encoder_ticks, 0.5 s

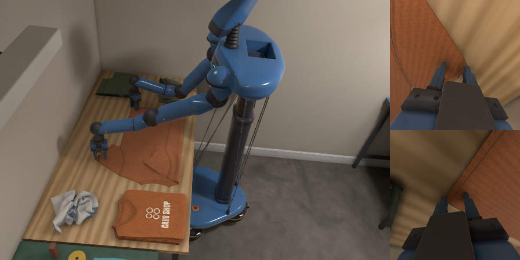R joints 6 26 76 0 -101 128, 586 -271 14, 1 0 -100, -71 70 0, 41. L joints 1 56 20 0 -76 102, 699 229 14, 0 0 -100, 97 23 0, 43. Torso joints 657. Base. Camera 233 1571 1479, -4 -75 -66, -99 -4 10
2119,2341,2910,2049,897,3510,41,2063,2688,2273,2050,1182,3210,43,657,0,0,2048

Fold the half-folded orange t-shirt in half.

2115,2334,2913,2047,898,3514,30,2060,2651,2342,2045,1149,3213,34,656,0,0,2048
